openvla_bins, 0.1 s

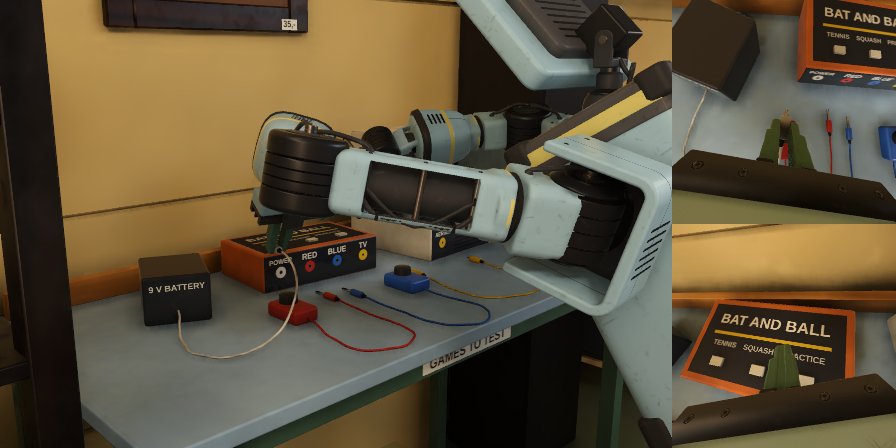R -29 -23 1544, -58 64 51, 51 -20 84, 0. L -106 37 1252, -23 75 62, 88 -11 46, 12. Base. Camera 451, -1 -97 -22

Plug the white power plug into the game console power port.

124 135 133 129 126 129 1 134 129 145 128 123 128 1 128 128 128
